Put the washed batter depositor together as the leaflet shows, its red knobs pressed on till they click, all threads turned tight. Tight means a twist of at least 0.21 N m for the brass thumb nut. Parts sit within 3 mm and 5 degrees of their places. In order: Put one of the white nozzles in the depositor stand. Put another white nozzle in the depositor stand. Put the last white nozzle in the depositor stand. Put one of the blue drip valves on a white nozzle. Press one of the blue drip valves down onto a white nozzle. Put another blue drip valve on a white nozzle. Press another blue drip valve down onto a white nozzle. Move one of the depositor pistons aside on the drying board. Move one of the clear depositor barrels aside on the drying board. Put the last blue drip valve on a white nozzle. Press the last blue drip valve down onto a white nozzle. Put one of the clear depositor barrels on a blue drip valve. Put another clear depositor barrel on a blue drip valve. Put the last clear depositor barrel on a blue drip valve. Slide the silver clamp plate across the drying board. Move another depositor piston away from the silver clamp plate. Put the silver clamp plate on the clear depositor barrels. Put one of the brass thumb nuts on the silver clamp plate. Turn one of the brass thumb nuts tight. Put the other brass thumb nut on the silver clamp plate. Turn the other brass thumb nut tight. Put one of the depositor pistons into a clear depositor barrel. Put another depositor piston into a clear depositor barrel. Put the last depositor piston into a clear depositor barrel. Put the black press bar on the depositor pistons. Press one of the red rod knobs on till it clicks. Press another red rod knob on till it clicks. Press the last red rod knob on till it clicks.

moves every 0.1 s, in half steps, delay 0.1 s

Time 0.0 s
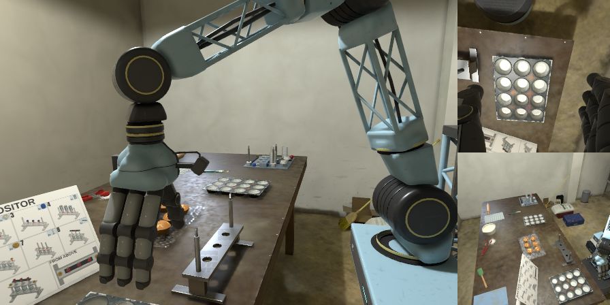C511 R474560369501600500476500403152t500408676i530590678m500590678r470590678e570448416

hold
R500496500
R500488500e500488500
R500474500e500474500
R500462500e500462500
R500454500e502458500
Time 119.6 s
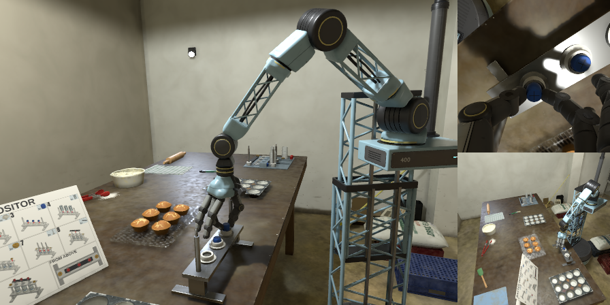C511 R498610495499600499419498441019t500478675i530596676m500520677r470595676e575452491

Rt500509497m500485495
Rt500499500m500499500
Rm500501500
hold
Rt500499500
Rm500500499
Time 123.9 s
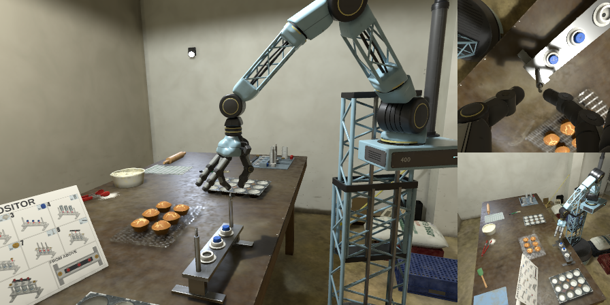C511 R507578511500600499410499457029t500473676i530624658m500525678r470624657e592430499

R515510554502524500500
R511514537502516500500e494506499
R506512520500508500500
hold
hold
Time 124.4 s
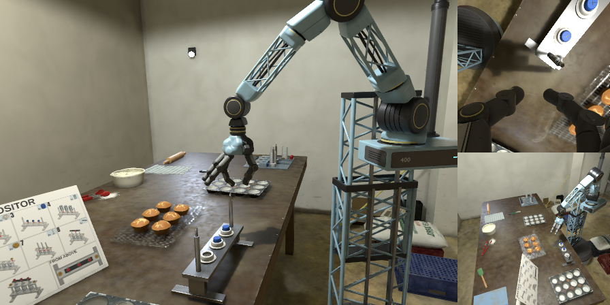C511 R511580523500600500403500474030t500473676i530625657m500525678r470624657e591430502

hold
hold
B498500499
B494500496
B487500491
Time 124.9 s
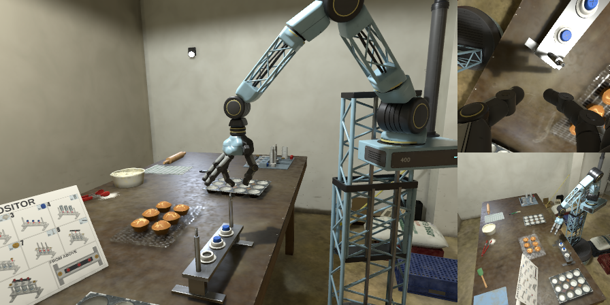C511 R510580524500600500403500474030t500473676i530625657m500525678r470624657e591430503

B480500487
B473500483
B466501479
R500500502 B459501475
B454501472
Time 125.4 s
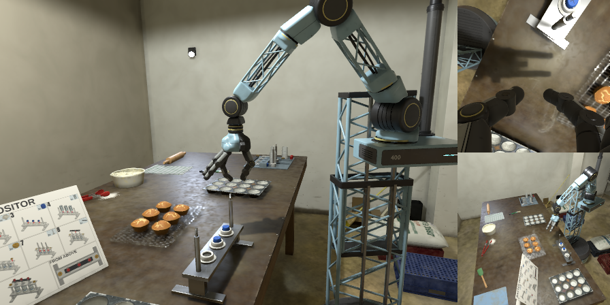C511 R508580544500600500402500480030t500473676i530625657m500525678r470624657e587430518

B448501468
R502498502 B443502464
B439502461
R501498504500502500500 B436502458
B432503456
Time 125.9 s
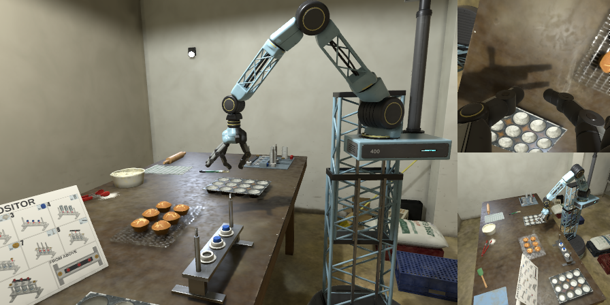C511 R506580593500600500400500492030t500473676i530625657m500525678r470624657e582430557

B429503454
B427503454
B427503454
B426503452
B426503453
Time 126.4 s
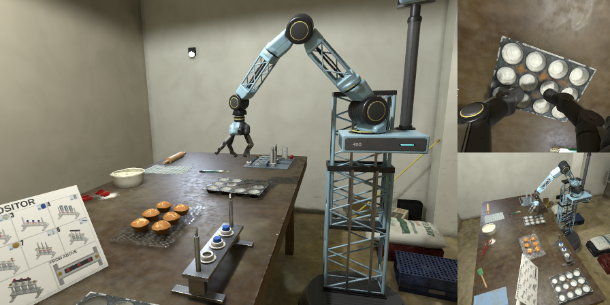C511 R514580657500600500401500510030t500473676i530625657m500525678r470624657e582430608

B427503453
R502500500 B429503454
B431503455
B434503458
B438503460
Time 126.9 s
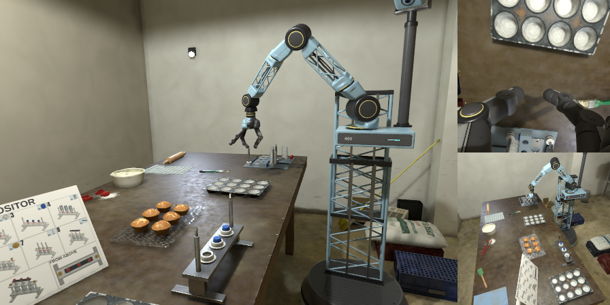C511 R533580720500600500404500527030t500473676i530625657m500525678r470624657e592430660

B442503463
B447502467
B452502472
B457502474
B463501477
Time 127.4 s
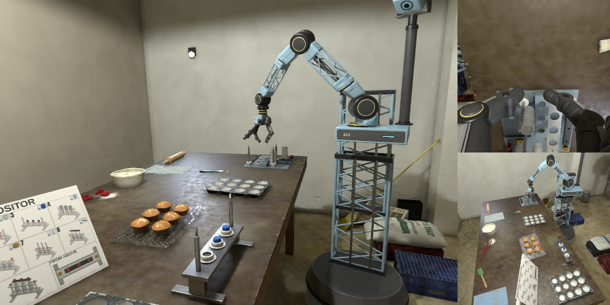C511 R557580770500600500409500541030t500473676i530625657m500525678r470624657e608430705

R498500498 B470501482
B477501486
B484501490
B492501495
hold
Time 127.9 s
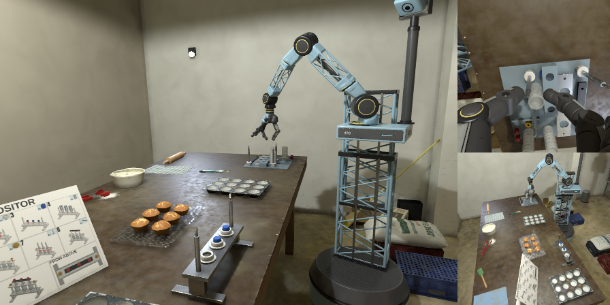C511 R568580788500600500411500546030t500473676i530625657m500525678r470624657e614430718

hold
hold
hold
hold
hold
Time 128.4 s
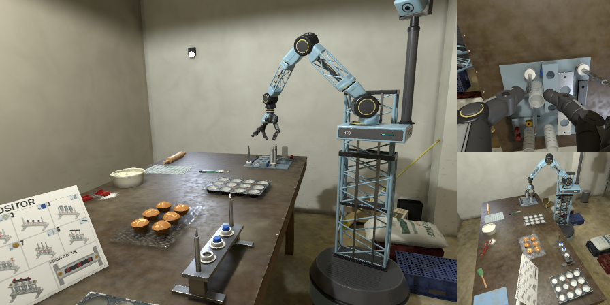C511 R569580788500600500411500546030t500473676i530625657m500525678r470624657e614430718

hold
hold
R512506513500506500500 B500500500
R524516523500512500500
R530526531500514500500
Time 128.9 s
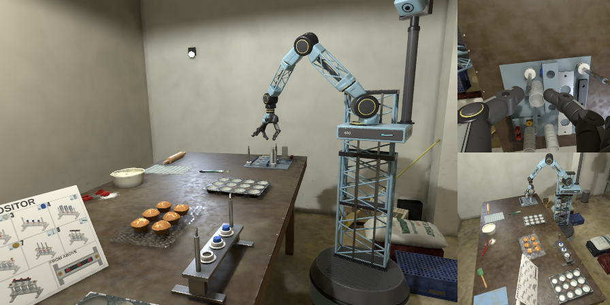C511 R569580789500600500412500548030t500473676i530625657m500525678r470624657e614430719

R529532529500514500500
R519534518500510500500
R507530508
R502516502500502500500
hold
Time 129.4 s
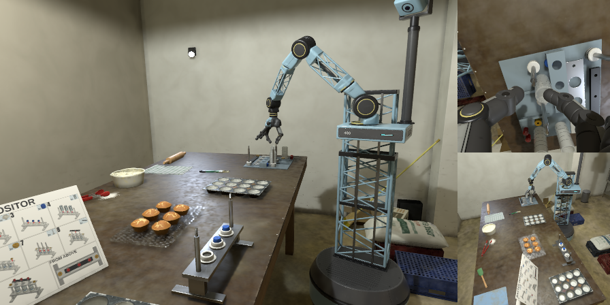C511 R575588795500600500417500556030t500473676i530625657m500525678r470624657e611434725

hold
R500500500
R500504500
R500520500
R500540498
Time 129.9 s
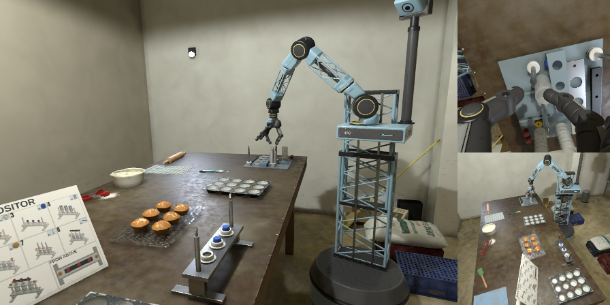C511 R575589795500600500417500556030t500473676i530625657m500525678r470624657e611435725

R500554500
R500560500
R502552500
R500540498
R500522498
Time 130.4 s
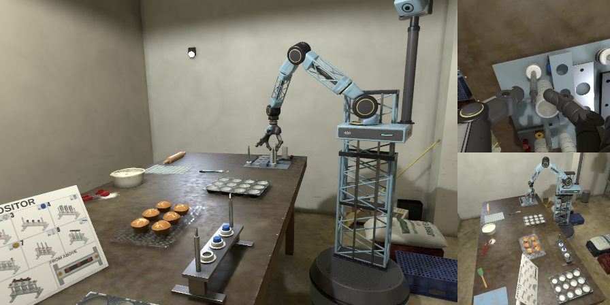C511 R575602795500600499417501556030t500473676i530625657m500525678r470624657e606442730

hold
hold
hold
hold
Rt500502500m500499500
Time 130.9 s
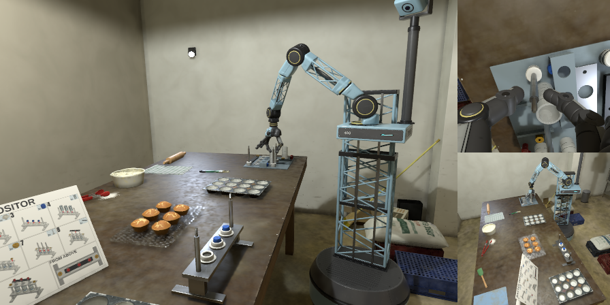C511 R575605795500600500417500556030t500473676i530625657m500525678r470624657e605444731

Rt500505500m500496500
Rt500505500
Rt500505500m500496500
Rt500505500m500496500
Rt500505500m500496500
Rt500505500m500496500
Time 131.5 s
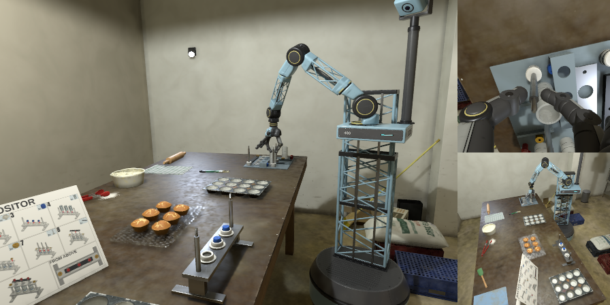C511 R575605795500600500417500556017t500480676i530625657m500520678r470624657e605444731

Rt500505500m500496500
Rt500505500m500495500
Rt500503498m500495498
Rt500510495i500496504m500483493r500495504
Rt500517491i500493506m500473486r500493506
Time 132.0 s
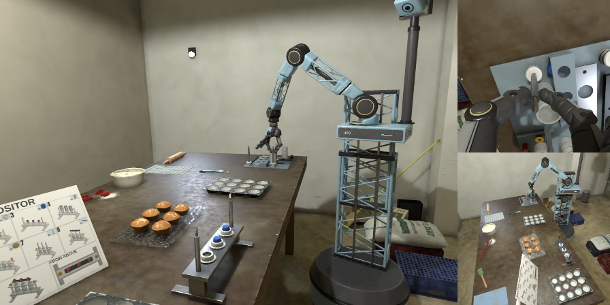C511 R575605795500600500417500556010t500483676i530625657m500517678r470624657e605444731

R500496500t500519491i500493506m500470485r500492506
R500478500t500519491i500492506r500492506
R500456500i500492506r500492506
R502434500i500492506r500492505
R502414500i500492505r500492505
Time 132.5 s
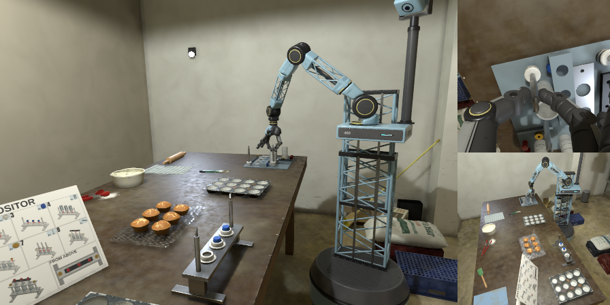C511 R575599795500600500417500556007t500485675i530613666m500515677r470612667e608439728

R502402500i500492505r500492505
R505400503i500494504r500492505e538452463
R524422521500504500500i500493504r500492504e534464483
R544454544500506500500i500496502r500493504e529478508
R562488564500510502500r500494503e521494535
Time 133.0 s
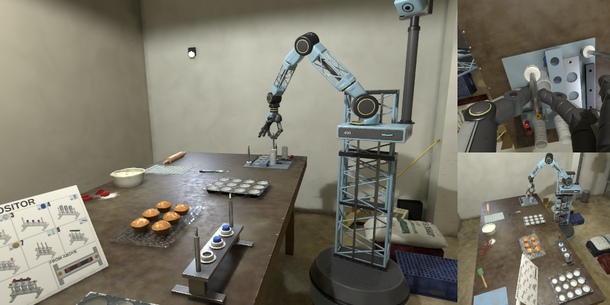C511 R577578797499600500418499557007t500485675i530603673m500515677r470601673e617429722

R572514575502512502500i500498501
R574536573502512502500
R569550568502510500500
R564558563502510500500
R555562557503510503500
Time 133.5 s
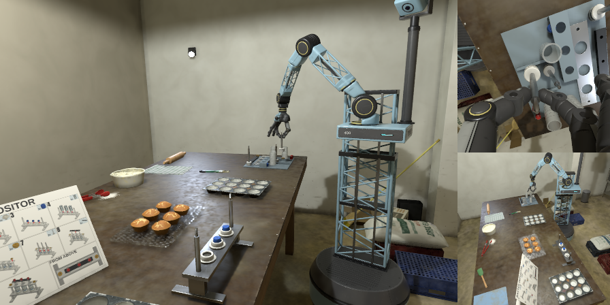C511 R595582815498600501424498565007t500485675i530599675m500515677r470595676e620431736

R546558544503508503500
R534550532
R519540518502502500500
R510534508
R507528506
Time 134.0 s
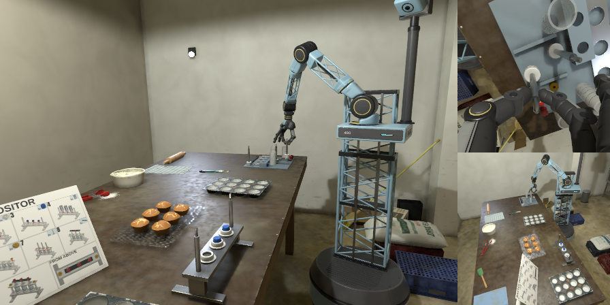C511 R605597825497600502428496569007t500485675i530599675m500515677r470595676e620439750

R505528503500502500500
R502528502
R500524500
R502514500
R502504500
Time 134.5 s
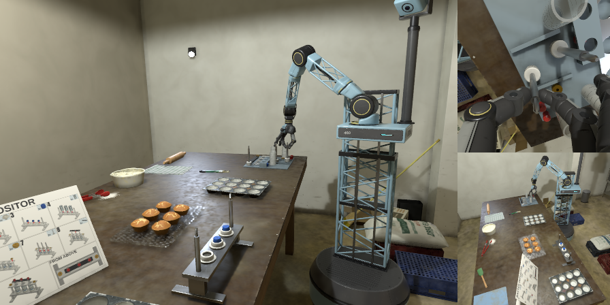C511 R606605826497600502428496570007t500485675i530599675m500515677r470595676e619443755

hold
hold
hold
Rt500514494i500499500m500477489
Rt500505498m500492497
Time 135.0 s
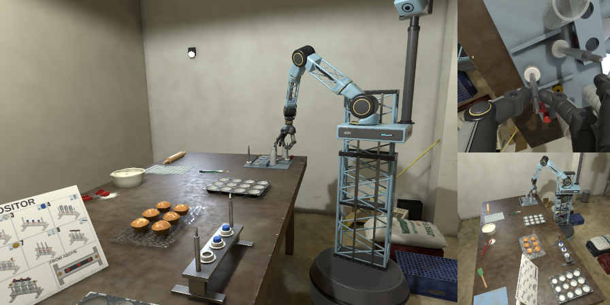C511 R606605826497600503428496570007t500485675i530599675m500515677r470595676e619444755

R500500498t500499500i500501500m500500501
Ri500501500m500501500
Rt500499500
Rm500500499
Rt500497499m500502499
Rt500492500i500508495m500507500r500510495
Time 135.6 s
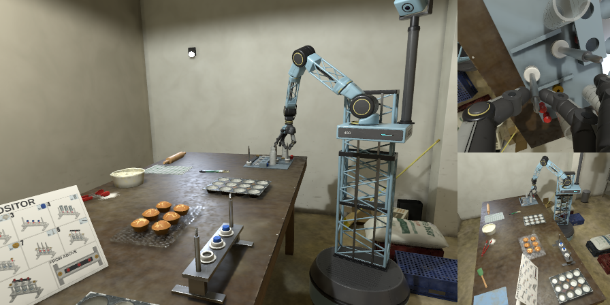C511 R606605826497600503428496570012t500483675i530599675m500518678r470595676e619444755

Rt500489500i500514491m500508500r500517491
Rt500492501i500519487m500505501r500519489
Ri500515489r500515490
Ri500511491r500510492
Ri500507494r500507494
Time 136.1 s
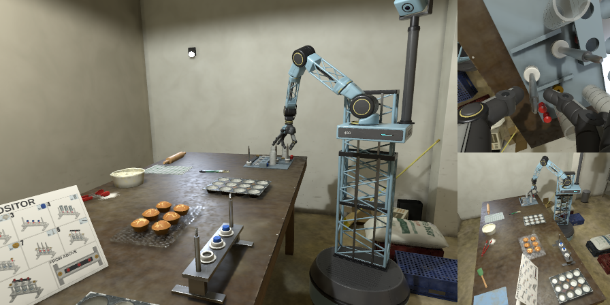C511 R606605826497600503428496570030t500473676i530619662m500525678r470617664e619444755

Rr500505496
Rr500508493
Rr500505496
Rr500503497
R500496500t500498500m500502500r500501499
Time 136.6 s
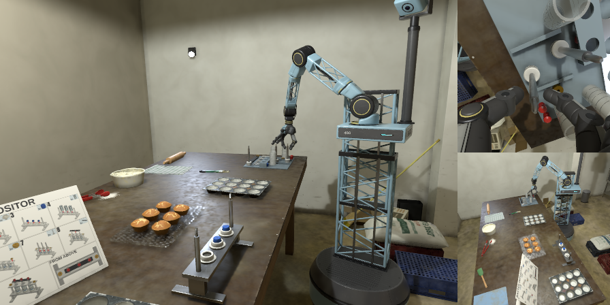C511 R606605826497600503428496570030t500473676i530624657m500525678r470624658e619444755

R500480500t500495500m500505500
R500460500t500492500m500508500
R495442497500498500500t500490500m500510500
R484432490500494500500t500488500m500511500
R456438476498486498500t500489500m500510500
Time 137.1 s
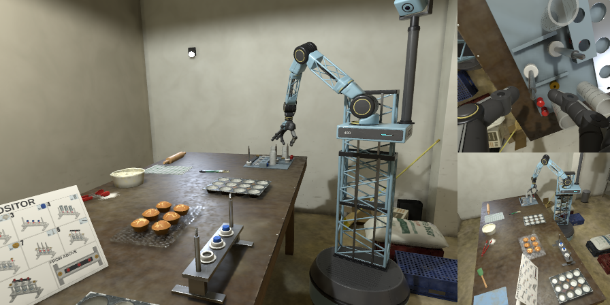C511 R605596826496600503428495569048t500464676i530624657m500535678r470625657e620439751

R430452463498478498500e483486447
R412480455498472498500
R408504452497470497500
R415528455497472495500
R424542461498476498500
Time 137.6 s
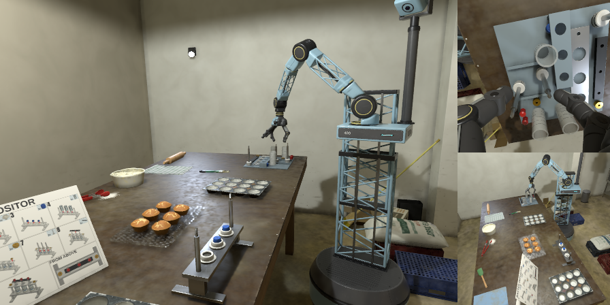C511 R584590815499600500413499549064t500455676i530624657m500542678r470625657e614438739

R447552472498482500500
R469550483500490500500
R487544495500496500500
R497536497
R500520498
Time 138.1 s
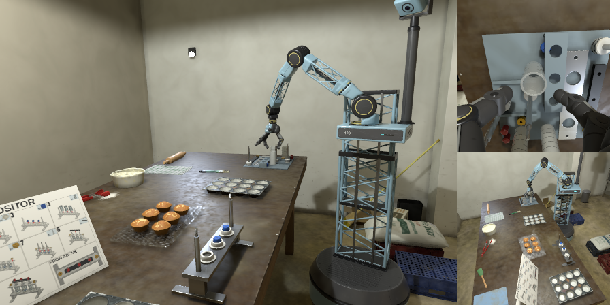C511 R575603810500600499409501541064t500455676i530624657m500542678r470625657e607446741

hold
R502500500
hold
hold
hold
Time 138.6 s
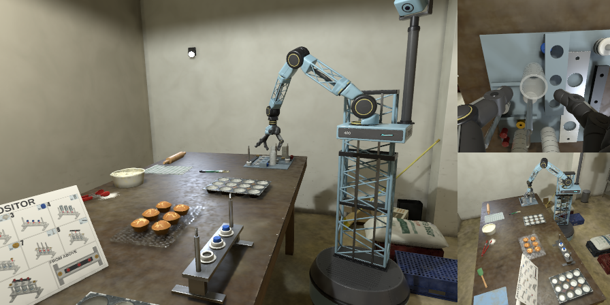C511 R576604810500600499409500541064t500455676i530624657m500542678r470625657e607447741

R500512498
R500528500
R500540500
R500542500
R500536498
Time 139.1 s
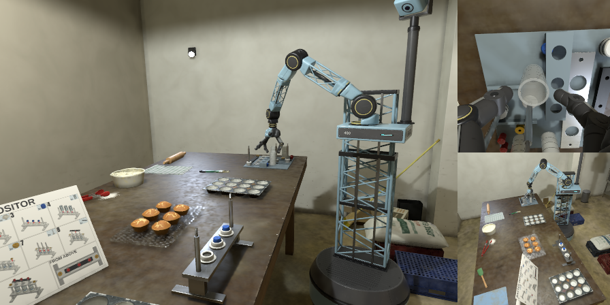C511 R576610810500600499409500541064t500455676i530624657m500542678r470625657e606450743

R500526500
R500514500
hold
hold
hold
Rt500504500m500496500
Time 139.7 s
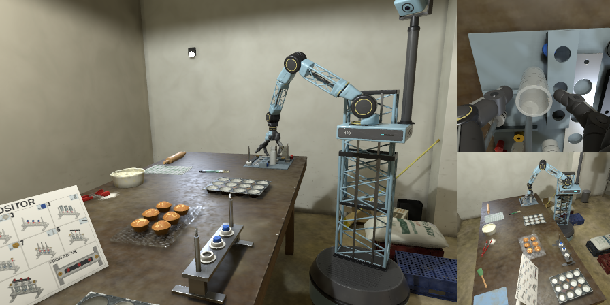C511 R576615810500600499409500541064t500455676i530624657m500542678r470625657e604453746

Rt500507500m500493500
Rt500510500m500490500
Rt500505500m500494500
Rt500505500m500495500
Rt500504499m500493498r500499501
Rt500513497i500495504m500480494r500496504
Rt500521494i500493506m500468489r500493506
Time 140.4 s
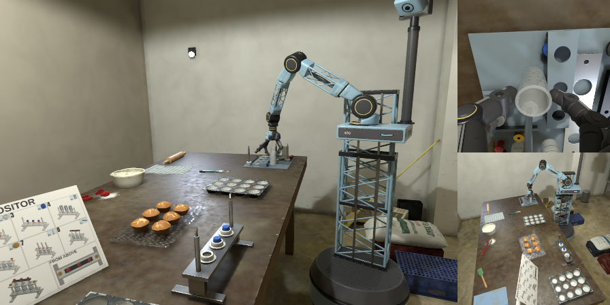C511 R576615810500600499409500541047t500463676i530624657m500533678r470625657e604453746

R500488500t500523493i500492506m500466487r500491507
R500470500t500524493i500492506m500465487r500490507
R500448498i500492506r500494505
R500426498i500492505r500498501e517458467
R502410500i500492505e522450462
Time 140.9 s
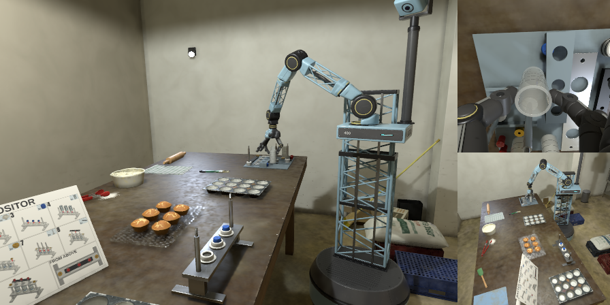C511 R576609810500600499409500541044t500465675i530613666m500532678r470608670e606450744

R502400498i500492505r500499501e529446461
R502396502i500492505r500494503e533448462
R501396506500498500500i500492504r500495503
R501410525500494500500i500492504
R504432556500490498500i500494503r500496502
